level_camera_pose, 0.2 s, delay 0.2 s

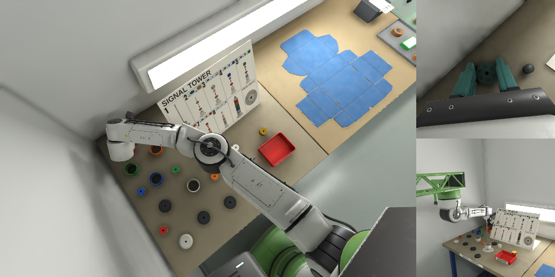R -283 840 360, -2 71 71, 100 0 2, 39. Base. Camera 860, 2 94 33, 100 -2 0
R429710340498571571600500502039 B500500500

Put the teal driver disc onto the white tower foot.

R429709339498571571600500502033
